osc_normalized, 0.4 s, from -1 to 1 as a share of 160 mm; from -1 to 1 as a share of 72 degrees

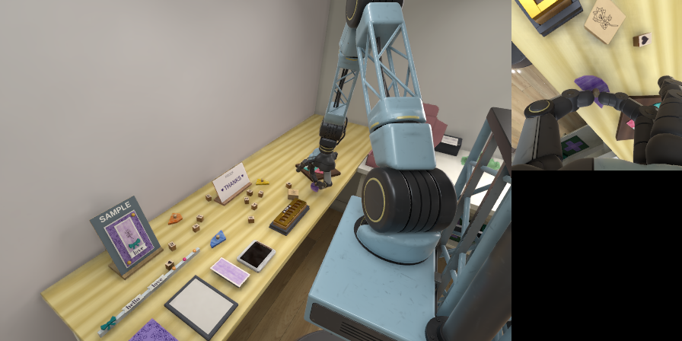R 361 -502 54, 10 -7 -99, 79 -61 12, 6, tips 0 -16 158, 30 109 168, 0 12 160, -30 108 169. Camera 113 572 765, 39 -76 -52, -88 -47 3

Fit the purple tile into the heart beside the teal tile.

[0.234, -0.455, 0.174, 0.000, 0.003, -0.292, 1.00, 0.000, 0.000, 0.000, 0.000, -0.035, 0.016, 0.000, 0.000, 0.000, 0.000, -0.033, 0.019]
